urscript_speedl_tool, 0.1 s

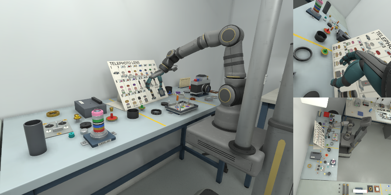R 50 204 925, -2 100 0, -99 -2 -16, 55, tips 12 5 104, 20 73 105, 5 73 105. Base. Camera 314, 0 27 96, 100 -2 0

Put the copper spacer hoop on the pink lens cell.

speedl(in_tool([-0.131, -0.191, 0.017, 0.01, -0.01, 0.16]), a=5)
rq_move(81)
set_thumb([0.000, 0.000, 0.000])
set_index([0.000, 0.000, 0.000])
set_middle([0.000, 0.000, 0.000])
set_base([0.000, 0.000, 0.00])
